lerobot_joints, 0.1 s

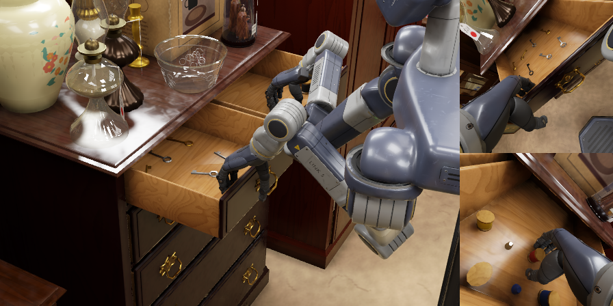R joints 15 45 61 93 -6 -98 -63, 407 -530 17, -1 1 -100, 98 -22 -1, 50, tips 15 14 124, 21 79 126, 4 80 126, -13 80 122, -28 82 109. L joints -87 44 53 111 -42 -101 -9, 373 -53 80, -11 5 -99, -93 33 13, 59, tips 15 -14 124, 22 -88 125, 4 -87 126, -12 -84 122, -27 -81 109. Torso joints 559. Camera 38 1247 1067, 23 -80 -55, -96 -29 2
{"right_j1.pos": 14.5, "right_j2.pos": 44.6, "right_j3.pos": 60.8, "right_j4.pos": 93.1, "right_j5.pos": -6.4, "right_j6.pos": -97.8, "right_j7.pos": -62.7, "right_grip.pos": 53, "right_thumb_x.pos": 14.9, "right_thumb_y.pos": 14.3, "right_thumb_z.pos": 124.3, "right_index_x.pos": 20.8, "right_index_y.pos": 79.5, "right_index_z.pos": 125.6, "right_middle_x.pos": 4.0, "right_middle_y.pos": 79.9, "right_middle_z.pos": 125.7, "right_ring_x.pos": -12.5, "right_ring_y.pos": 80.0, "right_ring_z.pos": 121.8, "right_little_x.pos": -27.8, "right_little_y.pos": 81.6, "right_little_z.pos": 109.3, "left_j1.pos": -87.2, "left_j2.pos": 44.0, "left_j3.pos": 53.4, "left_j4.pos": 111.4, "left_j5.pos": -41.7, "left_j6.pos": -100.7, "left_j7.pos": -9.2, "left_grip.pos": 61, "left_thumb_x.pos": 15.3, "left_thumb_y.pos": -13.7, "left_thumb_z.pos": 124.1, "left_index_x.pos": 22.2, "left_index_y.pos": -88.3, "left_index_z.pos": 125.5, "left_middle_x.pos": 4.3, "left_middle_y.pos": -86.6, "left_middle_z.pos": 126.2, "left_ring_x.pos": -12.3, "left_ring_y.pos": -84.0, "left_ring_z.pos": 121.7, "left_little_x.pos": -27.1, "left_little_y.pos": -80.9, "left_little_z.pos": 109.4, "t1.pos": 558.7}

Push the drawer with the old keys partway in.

{"right_j1.pos": 14.3, "right_j2.pos": 44.7, "right_j3.pos": 61.1, "right_j4.pos": 93.1, "right_j5.pos": -6.5, "right_j6.pos": -97.7, "right_j7.pos": -62.9, "right_grip.pos": 52, "right_thumb_x.pos": 15.0, "right_thumb_y.pos": 13.9, "right_thumb_z.pos": 124.3, "right_index_x.pos": 20.7, "right_index_y.pos": 79.8, "right_index_z.pos": 125.6, "right_middle_x.pos": 4.1, "right_middle_y.pos": 80.0, "right_middle_z.pos": 125.6, "right_ring_x.pos": -12.4, "right_ring_y.pos": 79.7, "right_ring_z.pos": 121.8, "right_little_x.pos": -27.4, "right_little_y.pos": 81.4, "right_little_z.pos": 109.3, "left_j1.pos": -88.5, "left_j2.pos": 43.5, "left_j3.pos": 53.3, "left_j4.pos": 112.8, "left_j5.pos": -42.5, "left_j6.pos": -102.8, "left_j7.pos": -8.6, "left_grip.pos": 43, "left_thumb_x.pos": 15.3, "left_thumb_y.pos": -13.6, "left_thumb_z.pos": 124.1, "left_index_x.pos": 20.8, "left_index_y.pos": -49.6, "left_index_z.pos": 117.4, "left_middle_x.pos": 4.3, "left_middle_y.pos": -57.7, "left_middle_z.pos": 117.7, "left_ring_x.pos": -11.8, "left_ring_y.pos": -64.1, "left_ring_z.pos": 118.7, "left_little_x.pos": -27.3, "left_little_y.pos": -76.7, "left_little_z.pos": 109.6, "t1.pos": 559.5}
